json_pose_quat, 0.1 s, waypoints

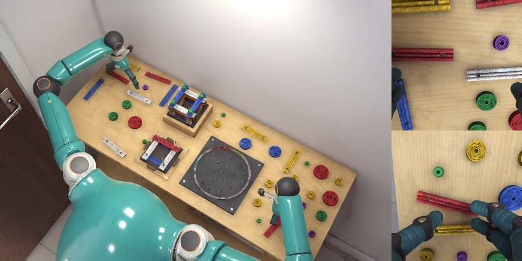R 371 -389 85, 1 0 -100, 99 15 1, 32, tips 0 -25 146, 12 24 147, -12 24 147. L 548 422 76, -1 1 -100, -7 -100 -1, 126, tips 0 74 145, 12 -73 147, -12 -73 146. Base. Camera -187 -448 1612, 39 27 -88, 54 -84 -2
{"right": {"position": [0.371, -0.389, 0.085], "rotation": [0.002, 0.653, 0.758, 0.004], "gripper": 0.032, "thumb": [0.000, -0.025, 0.146], "index": [0.012, 0.024, 0.147], "middle": [-0.012, 0.024, 0.147]}, "left": {"position": [0.548, 0.422, 0.076], "rotation": [0.004, -0.999, 0.033, 0.004], "gripper": 0.126, "thumb": [0.000, 0.074, 0.145], "index": [0.012, -0.073, 0.147], "middle": [-0.012, -0.073, 0.146]}, "base": [0.000, 0.000, 0.000]}

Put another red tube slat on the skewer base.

{"right": {"position": [0.371, -0.391, 0.084], "index": [0.012, 0.023, 0.147], "middle": [-0.012, 0.023, 0.146]}, "left": {"position": [0.549, 0.421, 0.076], "rotation": [0.005, -0.999, 0.033, 0.002], "gripper": 0.125, "thumb": [0.000, 0.073, 0.145], "index": [0.012, -0.072, 0.147], "middle": [-0.012, -0.072, 0.147]}, "base": [0.000, 0.014, 0.000]}
